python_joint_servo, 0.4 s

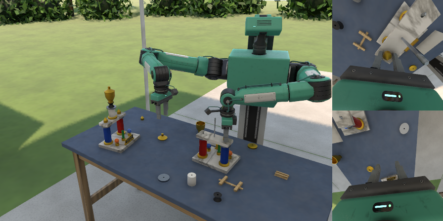R joints 122 64 -115 101 -77 91 -37, 559 -416 273, 0 0 -100, 94 -33 0, 44. L joints 99 4 -100 90 99 -81 4, 524 -108 173, 0 0 -100, -99 -16 0, 31. Torso joints 539. Base. Camera 1739 16 869, -86 -30 -42, -32 95 -3
right.servo_j([2.123, 1.123, -2.008, 1.759, -1.337, 1.595, -0.649])
right.gripper.move(0.044)
left.servo_j([1.727, 0.062, -1.739, 1.564, 1.728, -1.418, 0.065])
left.gripper.move(0.031)
torso.move(0.539)
base.move(0.000, 0.000, 0.000)

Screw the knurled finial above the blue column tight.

right.servo_j([2.126, 1.122, -2.006, 1.757, -1.334, 1.599, -0.650])
left.servo_j([1.754, 0.060, -1.762, 1.564, 1.758, -1.398, 0.525])
left.gripper.move(0.019)
torso.move(0.536)
